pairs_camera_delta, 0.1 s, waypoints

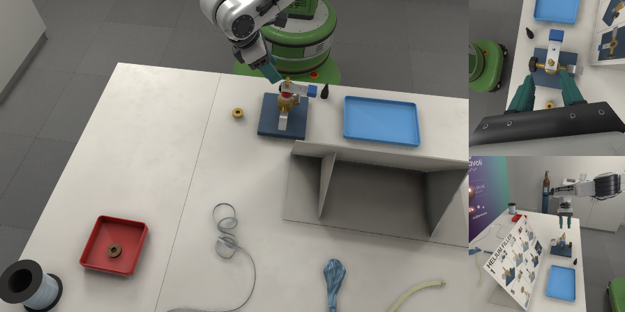R 94 -212 920, 53 41 75, 15 82 -55, 45. Base. Camera 829, -3 -56 -83

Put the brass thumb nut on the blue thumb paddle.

position x=-40 y=+8 z=+21 rotation rx=-2.2 ry=-12.2 rz=-3.3 | base forward=+0 left=+0 turn_left=+0.0
